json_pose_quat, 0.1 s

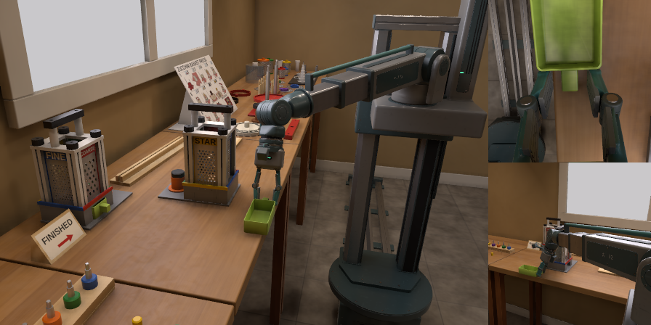R 630 -408 27, 35 1 -94, 2 -100 0, 36. Base. Camera 1564 -239 508, -90 -22 -37, -24 97 2
{"arm": {"position": [0.630, -0.408, 0.027], "rotation": [0.004, -0.984, -0.007, -0.176], "gripper": 0.036}, "base": [0.000, 0.000, 0.000]}

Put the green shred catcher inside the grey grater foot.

{"arm": {"position": [0.630, -0.408, 0.026], "rotation": [0.006, -0.985, -0.007, -0.172], "gripper": 0.008}}
